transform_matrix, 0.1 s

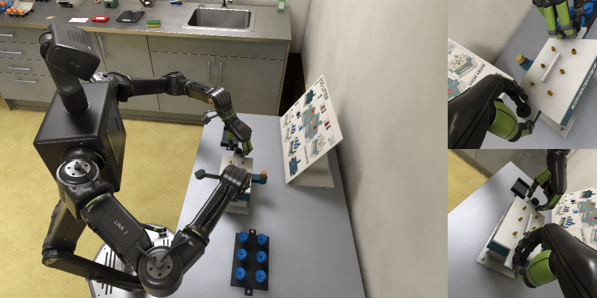R 462 -143 123, 0 0 -100, 34 94 0, 19, tips 14 31 124, 25 65 125, 6 65 125, -10 40 62, -21 39 56. L 516 56 119, 0 0 -100, -71 71 0, 36, tips 15 -22 124, 24 -74 125, 7 -72 125, -10 -40 66, -22 -39 58. Base. Camera 329 -750 938, 11 70 -70, 99 -15 1
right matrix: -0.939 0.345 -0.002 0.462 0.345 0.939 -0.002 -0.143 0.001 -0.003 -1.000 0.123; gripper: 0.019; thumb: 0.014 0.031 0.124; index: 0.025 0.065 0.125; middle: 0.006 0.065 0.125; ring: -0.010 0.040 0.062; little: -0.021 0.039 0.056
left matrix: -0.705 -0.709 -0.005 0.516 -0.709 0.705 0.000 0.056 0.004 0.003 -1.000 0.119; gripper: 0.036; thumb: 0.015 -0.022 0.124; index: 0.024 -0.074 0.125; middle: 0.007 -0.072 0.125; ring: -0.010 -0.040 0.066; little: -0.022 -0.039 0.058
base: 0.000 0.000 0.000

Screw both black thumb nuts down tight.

right matrix: -0.758 0.652 -0.004 0.461 0.652 0.758 -0.001 -0.143 0.002 -0.003 -1.000 0.123; gripper: 0.004; thumb: 0.017 0.049 0.117; index: 0.022 0.054 0.122; middle: 0.006 0.056 0.122; ring: -0.010 0.040 0.059; little: -0.021 0.039 0.054
left matrix: -0.460 -0.888 -0.001 0.517 -0.888 0.460 0.006 0.055 -0.005 0.004 -1.000 0.117; gripper: 0.026; thumb: 0.015 -0.027 0.124; index: 0.024 -0.069 0.125; middle: 0.007 -0.067 0.125; little: -0.021 -0.039 0.060
